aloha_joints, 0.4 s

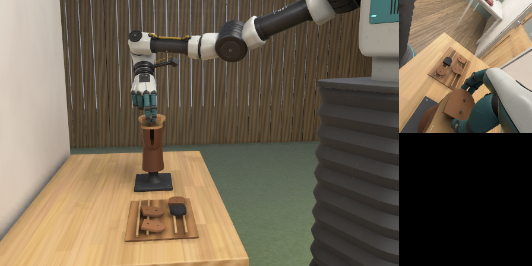R joints 44 52 37 72 -107 -101, 389 -582 225, -2 5 -100, 35 94 4, 55, tips 15 12 124, 23 82 126, 6 81 125, -10 43 56, -22 41 51. Torso joints 448. Base. Camera 809 596 420, -44 -88 -20, -89 45 0
[0.775, 0.915, 0.653, 1.262, -1.860, -1.762, 0.57, 0.015, 0.012, 0.124, 0.023, 0.082, 0.126, 0.006, 0.081, 0.125, -0.010, 0.043, 0.056, -0.022, 0.041, 0.051, 0.448, 0.000, 0.000, 0.000]

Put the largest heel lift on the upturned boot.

[0.825, 0.892, 0.561, 1.199, -1.844, -1.823, 0.42, 0.016, 0.027, 0.122, 0.023, 0.075, 0.125, 0.006, 0.073, 0.124, -0.010, 0.044, 0.055, -0.021, 0.041, 0.052, 0.448, 0.000, 0.000, 0.000]
